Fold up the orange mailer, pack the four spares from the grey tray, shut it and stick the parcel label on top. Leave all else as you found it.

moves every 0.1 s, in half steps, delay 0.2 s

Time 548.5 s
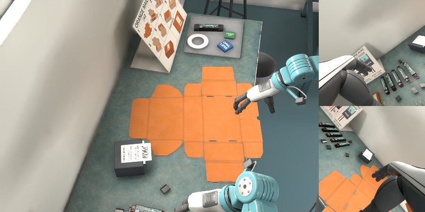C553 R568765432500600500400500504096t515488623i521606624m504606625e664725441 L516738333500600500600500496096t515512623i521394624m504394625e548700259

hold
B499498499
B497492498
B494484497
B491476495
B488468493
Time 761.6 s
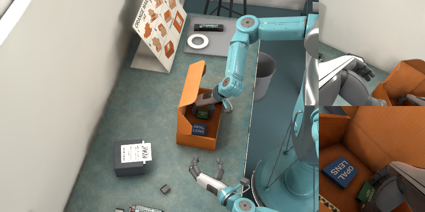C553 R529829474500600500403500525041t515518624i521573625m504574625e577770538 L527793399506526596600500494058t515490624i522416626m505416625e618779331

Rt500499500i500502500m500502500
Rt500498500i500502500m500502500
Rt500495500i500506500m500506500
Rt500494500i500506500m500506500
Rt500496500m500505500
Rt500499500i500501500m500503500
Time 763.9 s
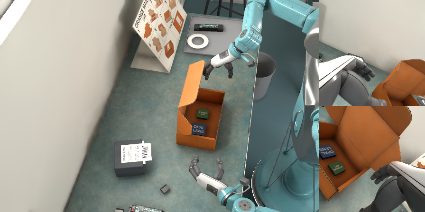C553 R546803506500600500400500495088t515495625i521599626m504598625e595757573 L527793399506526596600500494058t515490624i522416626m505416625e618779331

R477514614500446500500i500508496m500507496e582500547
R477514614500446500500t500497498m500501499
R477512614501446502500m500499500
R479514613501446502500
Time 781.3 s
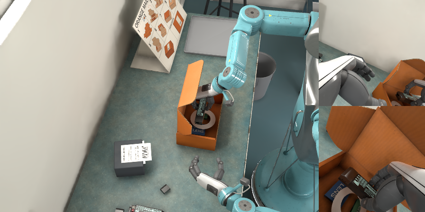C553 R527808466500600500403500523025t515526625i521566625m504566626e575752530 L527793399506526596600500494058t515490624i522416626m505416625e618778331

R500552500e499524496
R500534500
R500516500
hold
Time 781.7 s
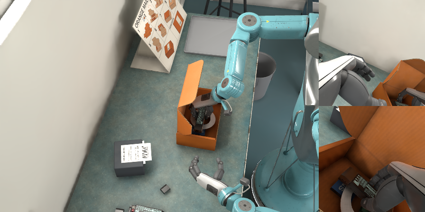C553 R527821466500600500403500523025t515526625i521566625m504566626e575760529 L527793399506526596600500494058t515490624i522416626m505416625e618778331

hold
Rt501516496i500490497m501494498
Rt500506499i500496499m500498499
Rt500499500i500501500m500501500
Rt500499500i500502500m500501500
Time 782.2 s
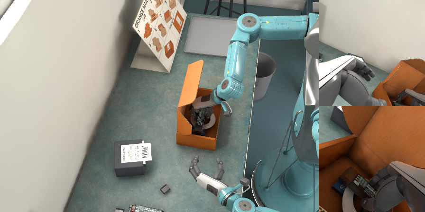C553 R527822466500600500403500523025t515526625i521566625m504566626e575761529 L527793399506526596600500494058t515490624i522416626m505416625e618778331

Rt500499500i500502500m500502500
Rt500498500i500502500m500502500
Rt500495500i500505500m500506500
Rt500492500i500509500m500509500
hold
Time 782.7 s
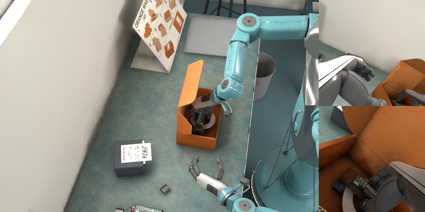C553 R527822466500600500403500523031t515523625i521569625m504569626e575761529 L527793399506526596600500494058t515490624i522416626m505416625e618779331

Rt500497500
hold
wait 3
R500492500
R503454500
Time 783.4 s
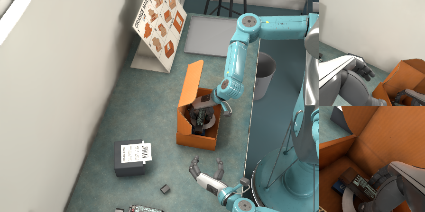C553 R527822466500600500403500523046t515516625i521577626m504577626e575761529 L527793399506526596600500494058t515490624i522416626m505416625e618778331

R511416505
R534414527e508446539
R559434556
R575454579
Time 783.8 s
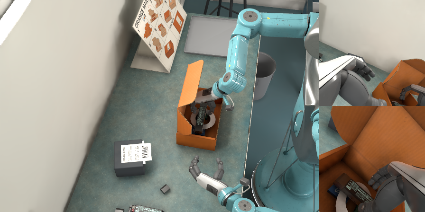C553 R529811467500600500403500523046t515516625i521577626m504577626e575756531 L527793399506526596600500494058t515490624i522416626m505416625e618779331

R580466590498496501500t500499500i500501500m500501500
R571472597491486509500t500493500i500507500m500507500e559486625
R557470602484474516500t500488500i500512500m500512500 L497498502500502503500t500503500i500497500m499497500
R540470599479466519500t500485500i500515500m500515500 L484488511497512520500t500509500i500492500m499491500
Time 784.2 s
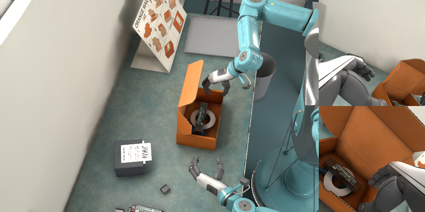C553 R544801484497600498402498520048t515516625i521578626m504578626e580749549 L527793399506526596600500494058t515490624i522416626m505416625e618779331

R524472590476460524500t500489499m500510499 L469478522493522539500t500514500i500487500m500486500
R513476581477458526500 L461476525493526546500t500515500i499486500m500484500
R511476575477460526500t500497500i500502500m500503500 L464476525495526545500t500517497i500484497m500484498
R503476567476462524500t500493500i500507500m500507500 L464474523495526545500t500511497i500490497e431538534
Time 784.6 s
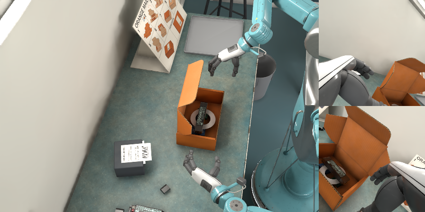C553 R551795503484597480402483496078t515500625i521594626m504593625e604752580 L523790402511530595597518483081t515501625i522405626m504405626e611780332

R493476559476460524500t501488499i500509500m500512500 L463474524493526546500m500494499e428560551
R481478545477464523500t501489497i500511497m500512498 L466478524494524541500m500498500e431556555
R473478528481472521500m500508499 L473482521495518531500e443532545
R472482515485478518500m500503499 L480484517496514525500e453512533
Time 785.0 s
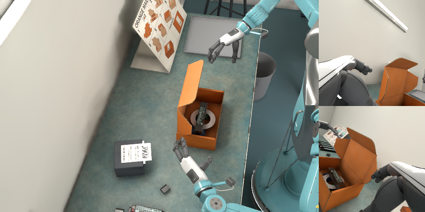C553 R551789516476588459411463473096t515491624i521603625m504603625e633757594 L516785407518539590580547463096t515514622i521396625m504391624e596788339

R471484511488480514500 L482486513496514525500
R464484511486478515500 L479484515497514527500
R455480509484474519500 L475482517496516529500
R449476504482470523500t500499500i500502499 L472480520495520535500i500497499
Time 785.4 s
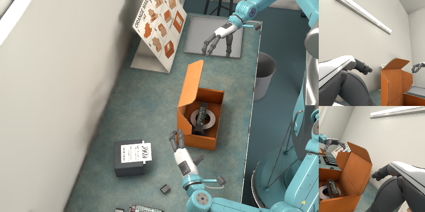C553 R544785519474579445422449464096t516486622i521604625m504608624e635757595 L512782410520546586565560453096t515514622i521396625m504391624e585793347

R440472498478466525500t500503502i500498501m500496501e430586466 L471480528496522539500t500496502i500502500m500505501
R431470489473462528500e408600442 L470478541497526544500
R438480468473470524500t500504502m500496501e412596430 L480482558501520536500t500496502
R456494438478488513500t500502500i500502499m500499500e437578434 L501492575507508520500t501500500i500497499
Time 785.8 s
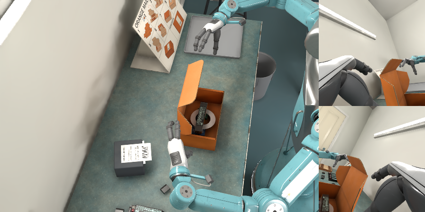C553 R533779519477566429441432456096t515487623i521602625m504606625e625771590 L506779416520554582539573443096t515513623i521399626m504394625e572791358

R477500440486500505500t500507502i500496501m500496501 L511500561506500505500t501493502i500501500m500504501
R494498470495502503500t500503501i501500500m500498500 L508500529506498501500t500498501i500496499m500502500
R498500494i500501500 Lt500492502i500499500m500503500
Lt500501500i500494499m500499500
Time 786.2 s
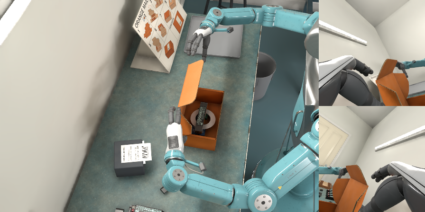C553 R525777508479553418452421461094t516492624i521601626m504602626e611787578 L505777428518554582525578443092t516508624i521404627m504398625e566792366

R500500500 Lm500499500
hold
E503500
E521500
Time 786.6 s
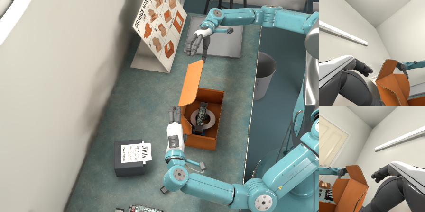C553 R525777508478553418452421461096t515492624i521603625m504602625e611788578 L505777429518553583525579444093t515507625i521400626m504398625e566793367

E551500
E584500
E605500
E608500
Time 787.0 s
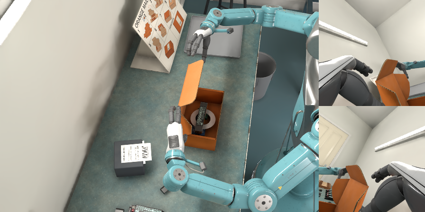C553 R525777508478553418452421461096t515492624i521603625m504602625e611788578 L505777429518553583525579444094t515508624i521400626m504398625e566793367

E591500
E559500
hold
hold
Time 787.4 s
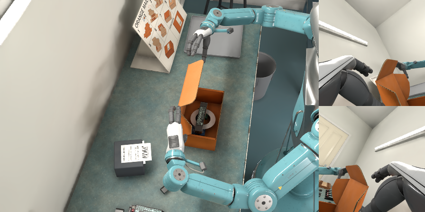C553 R525777508478553418452421461096t515492624i521603625m504602625e611788578 L505777429518553583525579444094t515508624i521400626m504398625e566793367

hold
hold
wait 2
R490500496502498512500t500502500i500499500m500498500 L504500506500498500500t500499500m500501500
R482500490506496522500t500503501 L508500512502496498500t500496501i500499500
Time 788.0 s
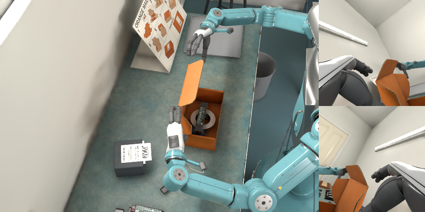C553 R525777508478553418452421461096t515492624i521603625m504602625e611788578 L505777429518553583525579444094t515508624i521400626m504398625e566793367

R482502482504496520500t500514503i500492502m500494501 L508502518t500487502i500505501m500505500
R490502474500498512500t500504500i500496500m500495500 L508504524504498500500t500496500i500501500
R497506468496500504500t500500499i500497500m500495500 L511506532506498500500i500502499m500504500
R503508462492502498500i500500499m500496500 L515506534508498502500t499501499i500501499m500505500
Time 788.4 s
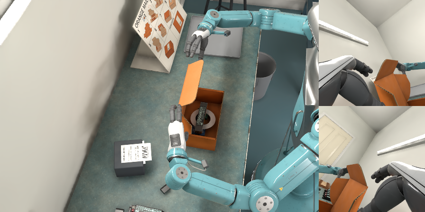C553 R522777506474553419462417459088t516497626i521600626m504599625e607790574 L506777431517552584527579445088t516503625i521401626m504400625e568795366

R507508462492502494500t499500499i500498499 L517506530506498506500i500502499
R513508466492502494500t500503500i500497500m500497500 L519508526506498508500t500497500i500504500m500505500
R515510470494502498500t500504500i500496500 L522510522506500510500t500497500i500504500m500503500
R516510474496502504500t500504500i500501500 L524510516506500512500t500494501i500504501e516518498
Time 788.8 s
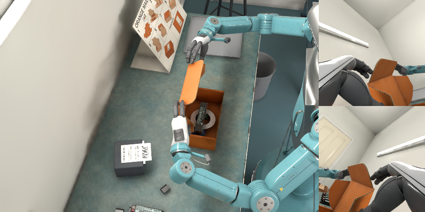C553 R522778499473549417462416462082t515498625i521595626m504593626e606793571 L509778438514549586526582449081t515501625i521404626m504406625e570799368

R520512482500500512500t500512501i500492501m500497500 L524510508506500516500t501481501i500512501m500505500e518518494
R524512488504498520500t501524500i500484500m500493499 L526512500506502520500t501470498i500519500m500509499e520520496
R528512493506498524500t502530498i500479500m500490499 L528514497506502524500t502472497i500519500m500509499
R528514495508498524500t501518499i500488500m500494500e522518500 L528514493503502526500t501480496i500517498m500511499
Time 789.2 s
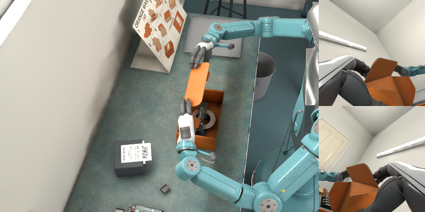C553 R525780494471546416464414465075t515502625i521593626m504591625e609797570 L514780441509546588518586453070t515495625i521409626m504410625e574803368

R530518493510498526500t501514497i500484498m500487499e522518500 L530518493503504528500i500515497m500514499
R532522493511496528500t501507498m500487499e522520496 L532522495503504530500t500497499i500508499m500509500
R530524493511496528500t500500499i499494498m500492499e522522494 L530526495501504530500t500502501i500499501m500501500
R528528495511496528500t500492501i499500500m500495500e522522494 L528528495501504530500t500502501i500495502m500497500
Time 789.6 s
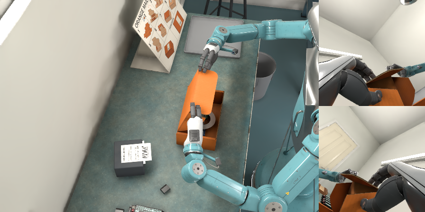C553 R532782492464544418481410460039t515526624i521578626m504583625e613802570 L520782440502544590500590456031t516469623i521426625m504420625e578808367

R528530495511496528500t500483501i500510500m500504500e522522494 L528526495501504530500t500502501i500494501m500496499
R526530495511496526500t500489501i500503500m500499500 L528526497501504530500t500499500i500499500m500500499
R524530492511498526500t500486500i500507500m500504500 L524526496499504528500t501500500m500500499
R520526492512498522500t500488500i500507500m500505500 L520524496500504524500t501503500i500498500m500497500
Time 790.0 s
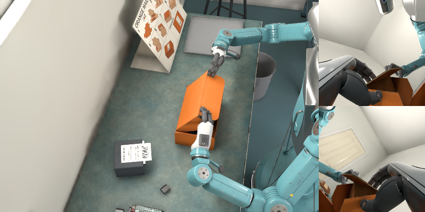C553 R538787491456542421501412453043t515521624i521577625m504580625e618806569 L526787438494542590479588458034t516471623i521423627m504419625e584812367

R512516496508498514500t500490500i500508500m500506500 L514516498500502516500t501512501i500490500m500490501
Rt500498500i500502500 Lt500520501i500489499
Rt500503500i500499500m501500500 Lt500522500m500495501
Ri500497500m500499500 Lt499518499i500499499m500501500
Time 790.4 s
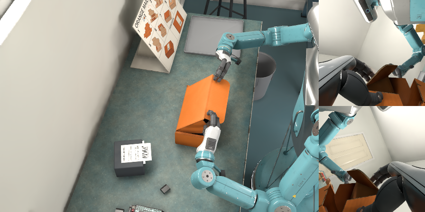C553 R542792490451541423515417446065t515506624i521586625m504585625e622810568 L530792437489540591463583458044t516475624i521418627m504415624e587814367

Lt500511499i500503500m500503500
Ri500496501 Lt500499500i500504500m500504500
Rm500499500 Lt500493501
hold
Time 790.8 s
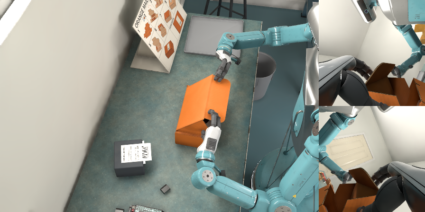C553 R542792490451540423516417446063t515508624i521587625m504586625e622809568 L531792438489541591463583458071t515499624i521412625m504412625e587814367

Ri500496500
R500500506500502498500t500497500i500499500m500503500
R497484534502506486500t500492500i501506500m500508500
R497466558504512474500t500497500i500501500m500503500 Lt500494500i500505500m500503500
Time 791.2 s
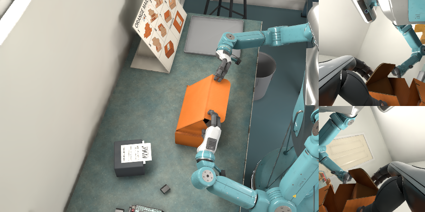C553 R542792490451540423516417446062t515508624i521586626m504585625e622809568 L531792438489541591463583458063t515492625i521414625m504415625e587814368

R499456540505518462500e513424570
R502456506507524454500t500502500i500499500m500498500e501402570
R502458488507524456500e489392560 Lt500495500i500506500m500502500
R502462484505522460500 Lm500503500
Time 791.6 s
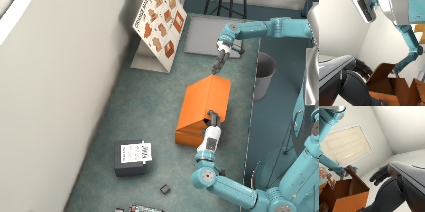C553 R542786498453551428497417444070t515504624i521588626m504589625e624800577 L531792438489541591463583458058t515489625i521416625m504417625e587814367

R502466482505520464500 Lt500497500i500505500m500502500
R502468484505518466500 Lt500499500
R502470484505518466500 Li500503500
R498470478505518464500e472436495 Lt500501500i500502500
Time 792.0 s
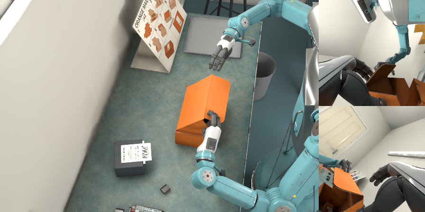C553 R542779495460568438463426443068t515505624i521588626m504589625e620776588 L531792438489541591463583458054t515487625i521417626m504418625e587815367

R495468462505520462500e450466475
R487470444505522464500 Lt500501500m499500500
R481482422502514478500 Li500501500
R480498412 Lt500501500
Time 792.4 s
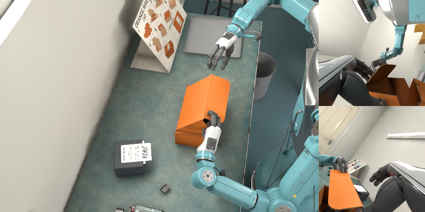C553 R543773490471579446439441447068t515505624i521588626m504588625e613761587 L531792438489541591463583458055t515488625i521417626m504419625e587814367

R484516418 Lm501500500
R493528436
R507544464
R512548486 L490496490494500500500t500501500
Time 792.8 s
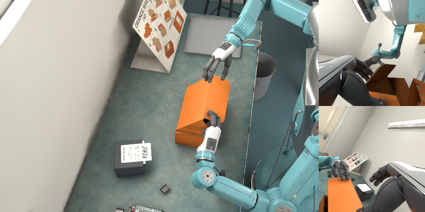C553 R539772473476582449430449450068t515505624i521588626m504588625e598761575 L530792437489541591463583458056t515489625i521416626m504418625e587814367

R510530498 L465484459472498499500t500504500i500498500m500497500
L435476435452498497500t500508500i500493500m500492500
L415480438444496497500t500510500i500490500m500489500
L405494464442496497500
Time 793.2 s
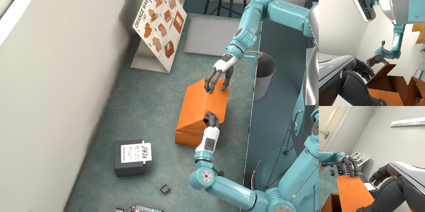C553 R541780468475582448430448451067t515506624i521588626m504588625e596768572 L527791434489548587463579451058t515490625i521417626m505417625e584810365

L400514502442496497500
L407530538442494497500
Rt499498500 L429544573440494497500
R500502500 L452550595440496497500
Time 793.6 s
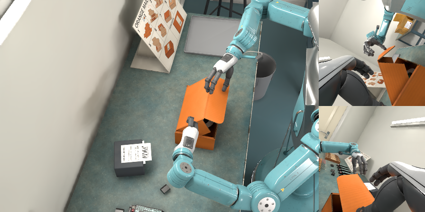C553 R541780468476582449430448451067t515506624i521588626m504588625e596768572 L508791425489579560466554423078t515500625i521407626m504406625e565790366

L470552609444496499500
L482552612452496499500
L494550604468498501500
Rt499498500 L504544596482500502500
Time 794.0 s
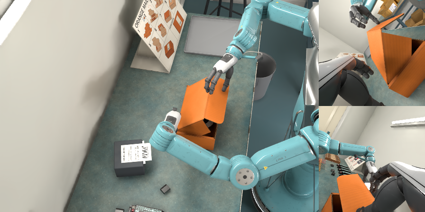C553 R541780468476582449430448451067t515506624i521588626m504588625e596768572 L496802441491597521470518406079t515500625i521407626m504406625e552779385

L512540588
L519534574
Rt499498500 L525526548500500500500e504518510
Re500494502 L525514526
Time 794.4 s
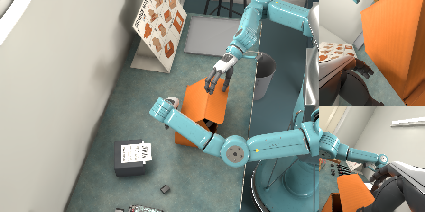C553 R541781468476582448430448451068t515506624i521588626m504588625e596768572 L496811460491599505471502404079t515500625i521407626m504406625e549778401

L518508510
Rt499498500
hold
hold
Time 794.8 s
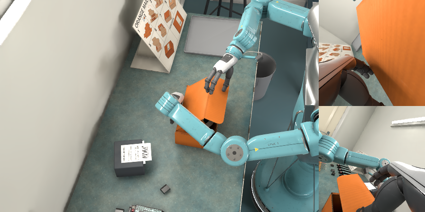C553 R541781468476582449430448451068t515505624i521588626m504588625e596767572 L501815467491599504471501404079t515500625i521407626m504406625e550781402

hold
R500514500
R498526500500502500500
R492532502
R486530504
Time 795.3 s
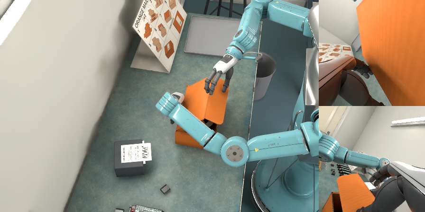C553 R541782468476582449430448451068t515505625i521588626m504588625e596768572 L501815467491599505471502404079t515500625i521407626m504406625e550781402

R482528504
R482528504
R484530504
R486534504t497501500
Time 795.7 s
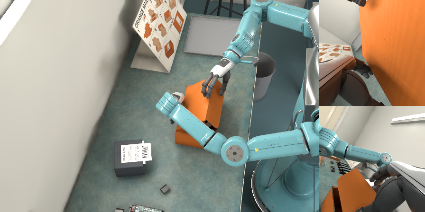C553 R538788469476582449430449451069t516504625i521588626m504588625e596772572 L501815467491599505471502404079t515500625i521407626m504406625e550781402

R490534504
R492532502t497501500i500501500
R496532502t498507500i500497500m500497500
R500530500t499513500i500493500m500496500
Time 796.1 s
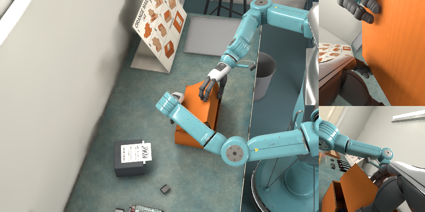C553 R536794469476582449429449451070t517504625i521588626m504588625e597775571 L501815467491599505471502404078t515500625i521407626m504406625e550781402

R504528498t499512500
R506526498500500498500t498504500i499498500m500500499
R506522496504506486500i499498500m500501500
R506516494511510472500t498500500e478478486 Li501499499
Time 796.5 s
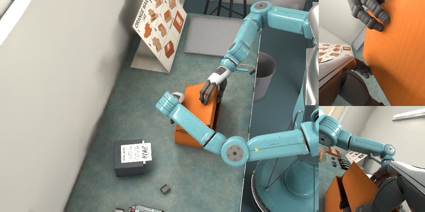C553 R537800469475582448430448451061t517510625i522587626m504585625e598779571 L501815467491599505471502404078t515500625i521407626m504406625e550781402

R508512492513512464500t498500500i500499500e470462481
R508512494513510462500t498500500m500501500
R508512494511508460500t499498500i500501500 Li501498500
R506512494511506458500
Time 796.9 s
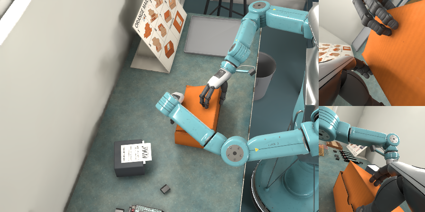C553 R539803468489588455418466454064t516508625i521587626m504587625e595777569 L501815467491599505471502404078t515500625i521407625m504406625e550781402

R502512496511504458500i500501500
R500512496511502462500
R498510498509500468500
R498508498507498472500
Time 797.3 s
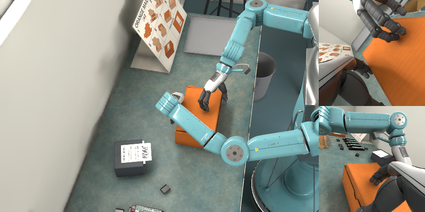C553 R541805468514591461410495456067t515506625i521588626m504590625e589770563 L501815467491599505471502404079t515500625i522406625m504406625e550781402

R498506498504498478500m500498501
R498506498502500486500 Li499501501
R500506500502500492500
hold
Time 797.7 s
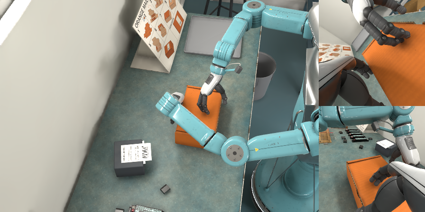C553 R541806467530589465411513455067t515506625i521588626m504589625e585767558 L501815467491599505471502404079t515500625i522405625m504406625e550781402

Li500501500
Rm499499501
hold
Rm498498501
L498500500
hold
L498500502
hold
